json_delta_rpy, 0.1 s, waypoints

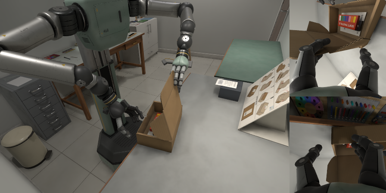R 488 -287 878, 50 18 -85, -34 94 0, 80, tips 0 -53 145, 23 44 146, 0 45 147, -23 56 146. L 566 -36 980, 23 -71 -66, -19 63 -75, 107, tips 0 72 145, 23 -28 147, 0 -53 147, -23 -51 147. Base. Camera 874 -616 1388, -55 61 -58, 78 62 -9

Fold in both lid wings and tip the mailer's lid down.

{"right": {"position": {"x": 1.0, "y": -15.7, "z": 24.5}, "rotation": {"roll": 2.2, "pitch": -5.7, "yaw": 3.3}, "grip": 0.45, "thumb": {"thumb_x": 0.0, "thumb_y": 11.0, "thumb_z": 0.0}, "index": {"index_x": 0.0, "index_y": -14.6, "index_z": 0.0}, "middle": {"middle_x": 0.0, "middle_y": -14.6, "middle_z": 0.0}, "ring": {"ring_x": 0.0, "ring_y": 1.2, "ring_z": -0.3}}, "left": {"position": {"x": -22.8, "y": 3.5, "z": -1.0}, "rotation": {"roll": 6.1, "pitch": -5.6, "yaw": -1.3}, "grip": 0.68, "thumb": {"thumb_x": 0.0, "thumb_y": 0.0, "thumb_z": 0.1}, "index": {"index_x": 0.0, "index_y": -0.3, "index_z": 0.0}, "middle": {"middle_x": 0.0, "middle_y": 14.4, "middle_z": 0.0}, "ring": {"ring_x": 0.0, "ring_y": 14.1, "ring_z": 0.0}}, "base": {"forward": -0.3, "left": -0.3, "turn_left": -0.1}}
